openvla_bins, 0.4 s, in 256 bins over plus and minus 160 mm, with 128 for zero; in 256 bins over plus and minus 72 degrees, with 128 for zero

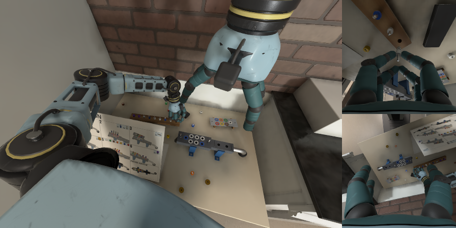R 92 -20 243, 0 61 80, -86 -40 31, 112, tips 19 -66 131, 19 66 131, -19 66 131, -19 -66 131. L 46 27 697, 19 73 65, 72 -56 42, 8, tips 19 11 131, 19 -13 131, -19 -7 130, -19 6 130. Base. Camera 1497, 0 -60 -80

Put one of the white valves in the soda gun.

128 128 128 128 128 128 255 128 128 128 128 128 128 128 128 128 128 128 128 145 147 70 128 148 155 0 128 128 128 128 128 128 128 129 127 128 127 127 128 128 128
